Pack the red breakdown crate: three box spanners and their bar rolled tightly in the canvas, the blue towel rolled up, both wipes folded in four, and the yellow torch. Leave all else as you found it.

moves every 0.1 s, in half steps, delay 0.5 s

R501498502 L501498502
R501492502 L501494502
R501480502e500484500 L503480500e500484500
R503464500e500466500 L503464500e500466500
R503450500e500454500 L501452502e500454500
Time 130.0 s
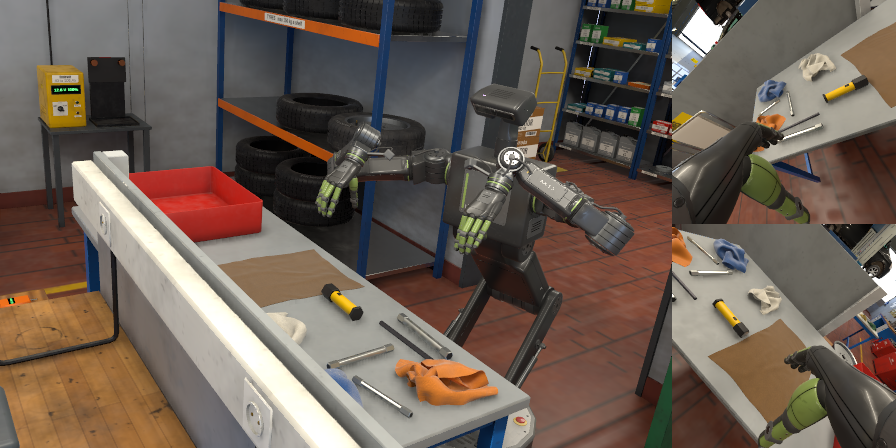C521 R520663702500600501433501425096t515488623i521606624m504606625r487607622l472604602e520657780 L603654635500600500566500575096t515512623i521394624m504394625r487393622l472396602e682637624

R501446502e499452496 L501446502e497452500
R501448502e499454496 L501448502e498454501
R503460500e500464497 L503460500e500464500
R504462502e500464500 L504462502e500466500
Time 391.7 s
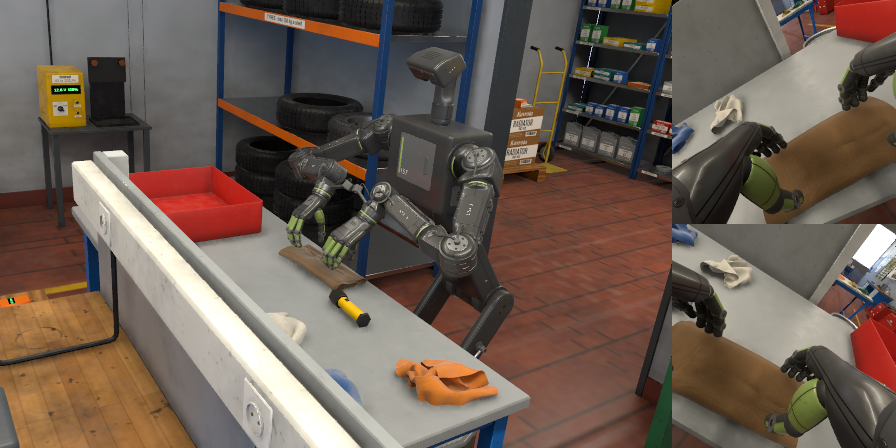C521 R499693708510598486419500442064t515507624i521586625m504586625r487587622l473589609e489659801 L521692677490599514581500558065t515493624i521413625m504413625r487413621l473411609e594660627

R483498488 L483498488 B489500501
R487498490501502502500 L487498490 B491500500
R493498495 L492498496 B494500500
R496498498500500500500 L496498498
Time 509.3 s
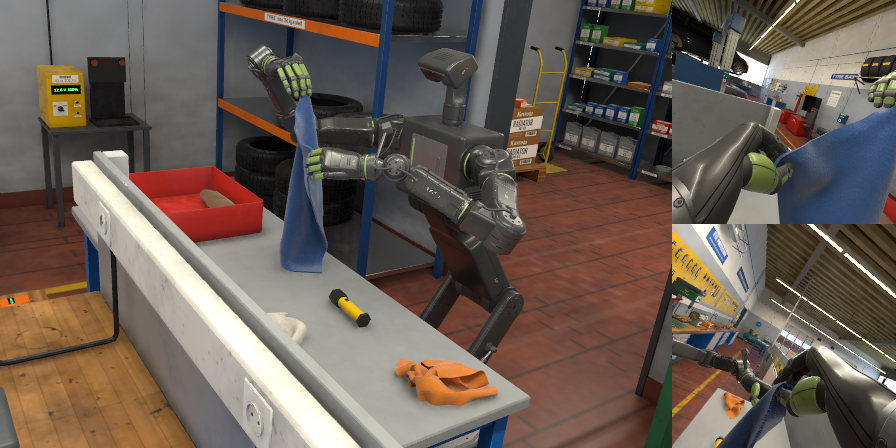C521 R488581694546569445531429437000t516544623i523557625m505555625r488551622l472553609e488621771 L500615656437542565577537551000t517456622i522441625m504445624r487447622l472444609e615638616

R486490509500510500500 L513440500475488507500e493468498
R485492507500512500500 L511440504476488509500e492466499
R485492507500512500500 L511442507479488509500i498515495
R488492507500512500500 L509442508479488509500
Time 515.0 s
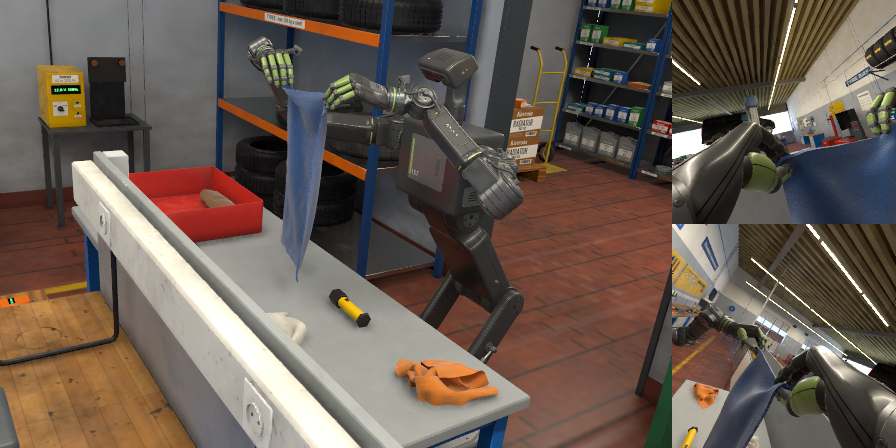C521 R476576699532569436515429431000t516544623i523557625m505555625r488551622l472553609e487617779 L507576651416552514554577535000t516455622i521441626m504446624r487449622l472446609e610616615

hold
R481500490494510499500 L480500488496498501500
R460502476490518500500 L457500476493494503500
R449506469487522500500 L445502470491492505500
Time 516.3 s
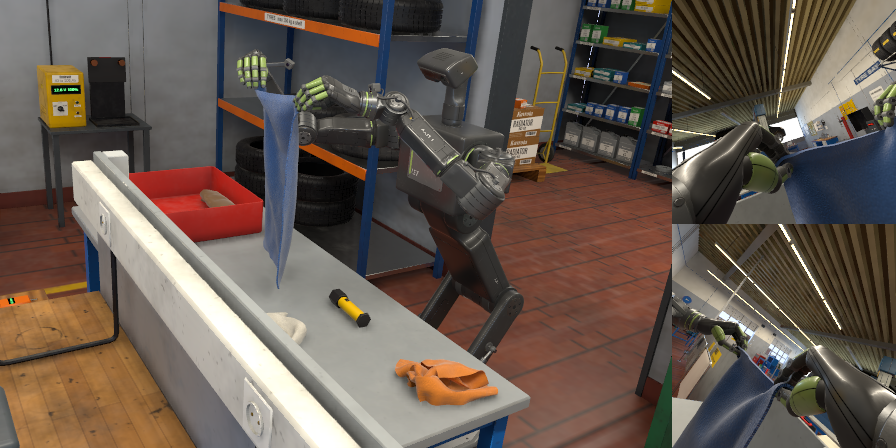C521 R458577687513558419498419442000t516544623i523557625m505555625r488551622l472553609e487623776 L488577640413549501547583530000t516455622i521441626m504446624r487449622l472446609e599618618

R467502475493516503500 L464502478495496507500
R468502477494516502500e503494482 L464502478497496505500
R470504478494516502500 L467502478495496507500
R470504478493516503500 L465504479495498507500
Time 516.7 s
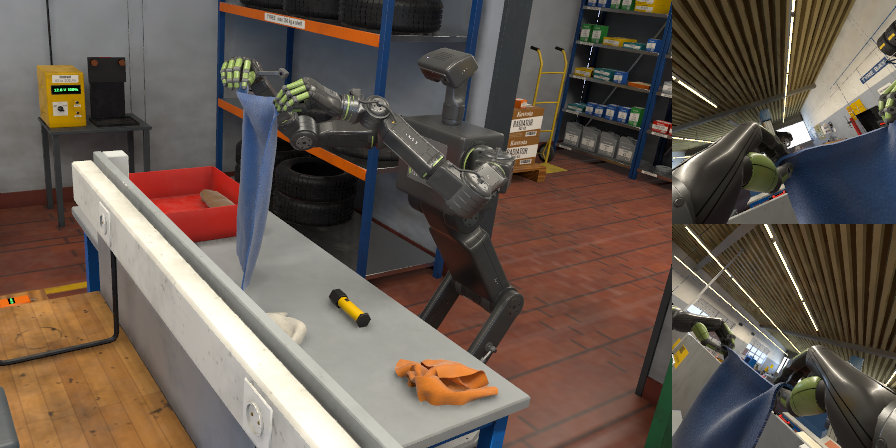C521 R447578680499550413490414450000t516545622i523557625m505556625r488551622l472553609e487625772 L477578633411546494543586527000t516455622i521441626m504446624r487449622l472446609e592619621

R468504477493516503500 L465504479495498504500
R468502477494516502500 L467504478495496504500
R471502477494514502500 L467502478495496507500
R471502477494514502500 L467502478495496507500
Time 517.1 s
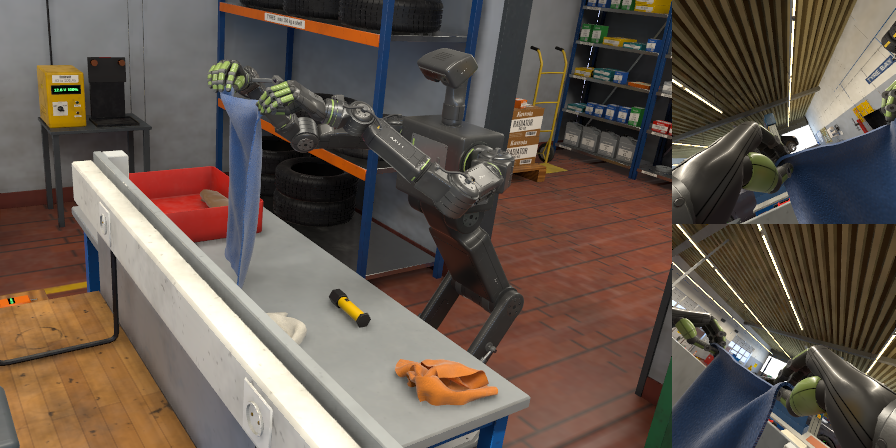C521 R438580674487545412486411456000t516545622i523557625m504556625r488551622l472553609e488626768 L468579627410542490538589525000t516455622i521441626m504446624r487449622l472446609e586620624

R468504477493516503500 L465502479495496507500
R468504477493516503500 L465502479495496507500
R470504478494516502500 L465504479495498504500
R474504480495514504500 L469504481495498504500
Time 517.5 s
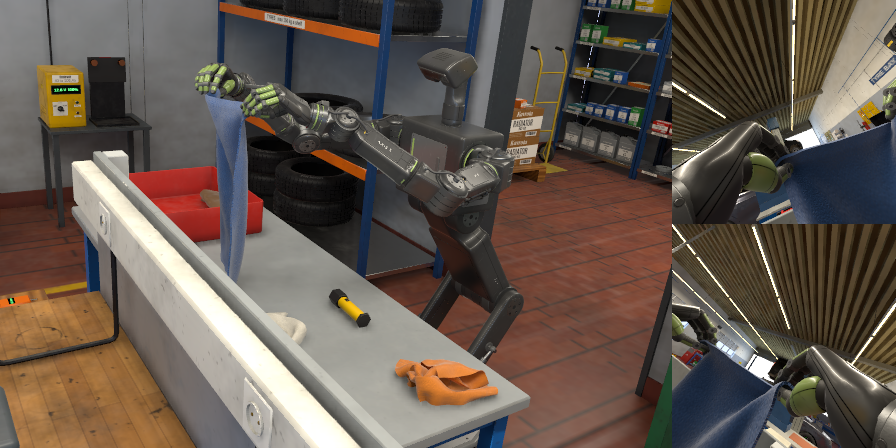C521 R430581669476541412483409463000t516545622i523557625m504556625r488551622l472553609e489625763 L460580622409538486535591522000t516455622i521441626m504446624r487449622l472446609e580621628

R494512492498508501500 L492512494498498501500
R512522506502502499500 L511524507502498499500
R520526515503500497500 L520528512503498497500
R521528516505498496500 L520528515502500496500e517522486
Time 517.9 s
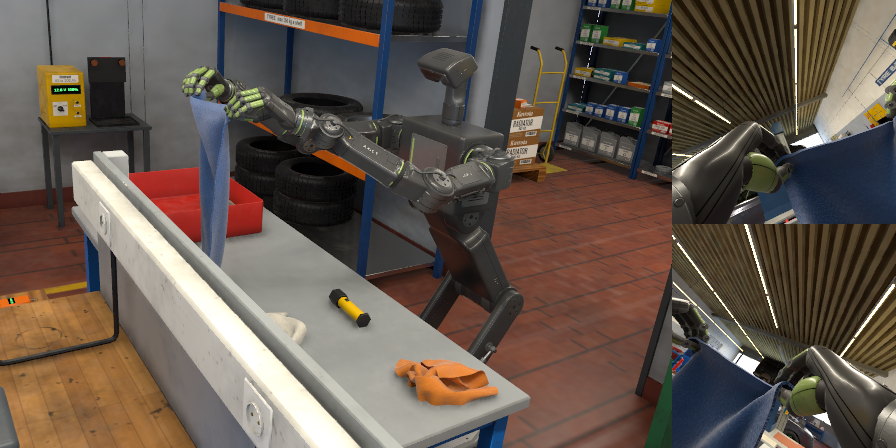C521 R421582664466536413481407469000t516545622i523557625m504556625r488551622l472553609e492624756 L451581616407534483531593520000t516455622i521441626m504446624r487449622l472446609e572622633

R521530516505496496500 L520528512502500496500
R523530515505496496500 L522530511503500495500
R525532515507496497500e492524538 L524532514505500493500
R527532517507496497500 L527532517505500493500
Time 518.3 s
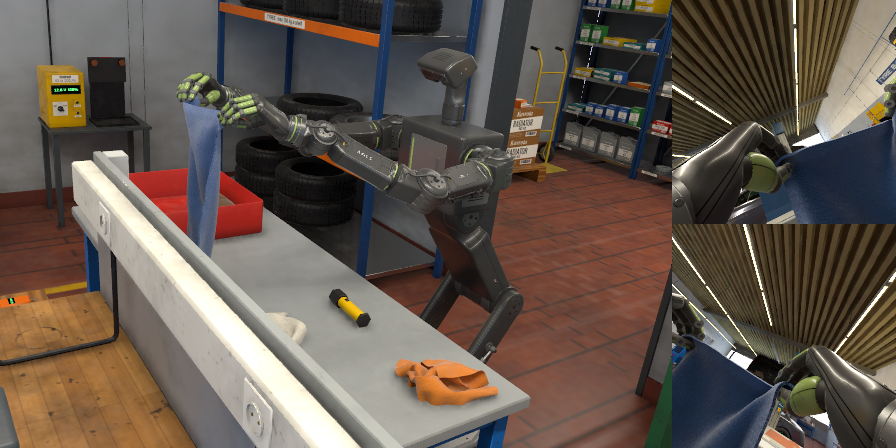C521 R419586662461535415480407471000t516545622i523557625m504556625r488551622l472553609e493624753 L450586615408534482530593520000t516455622i521441626m504446624r487449622l472446609e570623636

R520518515 L519520513503500495500
R511502507502500499500
L503498500
hold
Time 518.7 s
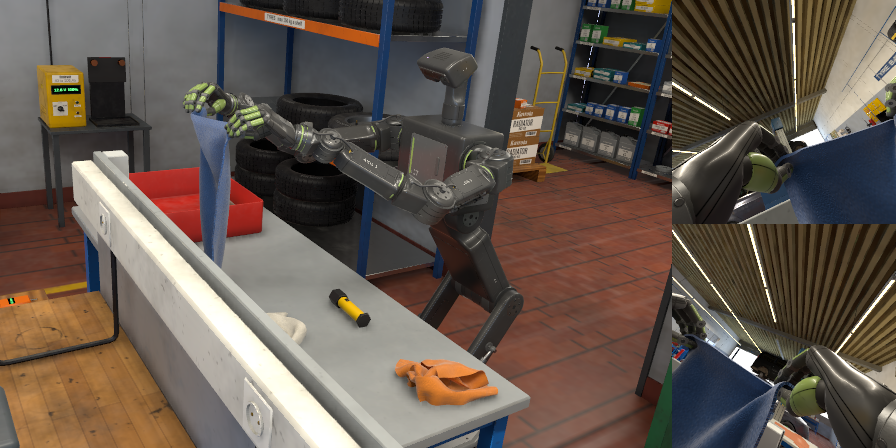C521 R424593665464539415478408467000t516545622i523557625m504556625r488551622l472553609e491632760 L454592618409538482534592522000t516455622i521441626m504446624r487449622l472446609e574629632

hold
hold
hold
R507494502 L504494502
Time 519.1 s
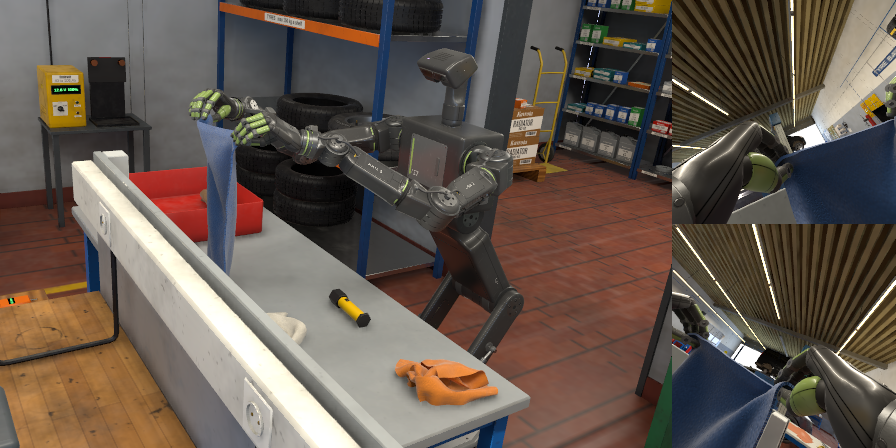C521 R426597667466543416477410464000t516545622i523557625m504556625r488551622l472553609e490635766 L456596620410541483536590523000t516455622i521441626m504446624r487449622l472446609e577632630

hold
R504496502
hold
hold
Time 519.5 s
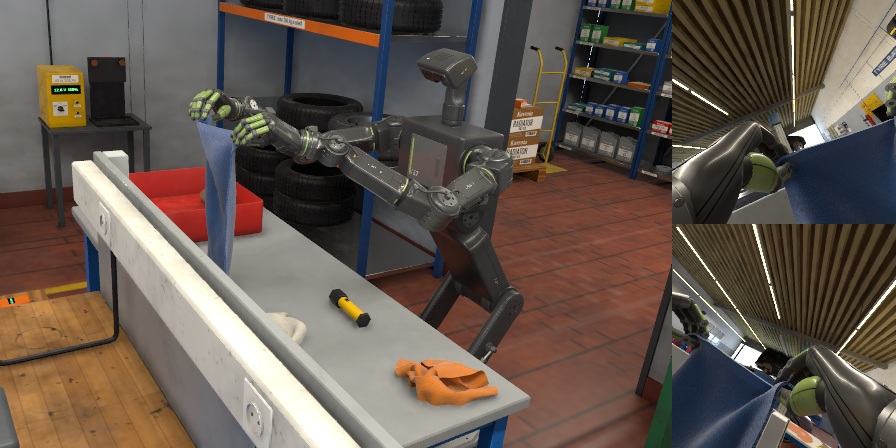C521 R426597667466543416477410463000t516545622i523557625m504556625r488551622l472553609e490635766 L456597620410541483537590523000t516455622i521441626m504446624r487449622l472446609e577632630

R519516510505498496500 L517516512502500496500
R533534522509496495500 L533534522505500491500
R540542527513496494500 L541542526508500488500
R543542527512494493500 L543542527508502488500
